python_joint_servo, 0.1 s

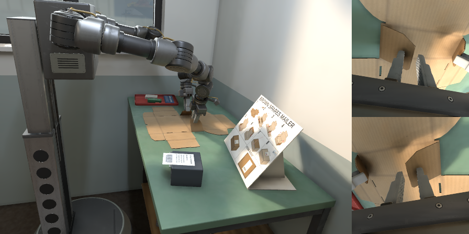R joints 80 3 -113 54 -47 18 -33, 618 -12 907, -1 37 -93, 1 -93 -37, 24. L joints 83 18 -115 66 -44 18 -35, 616 127 907, 0 -38 -93, 1 -93 38, 24. Torso joints 857. Base. Camera 203 -1137 1407, 24 89 -38, 97 -24 6
right.servo_j([1.404, 0.054, -1.967, 0.940, -0.826, 0.322, -0.581])
right.gripper.move(0.024)
left.servo_j([1.443, 0.320, -2.015, 1.154, -0.764, 0.310, -0.616])
left.gripper.move(0.024)
torso.move(0.857)
base.move(0.000, 0.000, 0.000)

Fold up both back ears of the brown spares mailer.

right.servo_j([1.351, 0.068, -1.945, 0.908, -0.753, 0.347, -0.615])
left.servo_j([1.387, 0.334, -1.990, 1.117, -0.691, 0.344, -0.654])
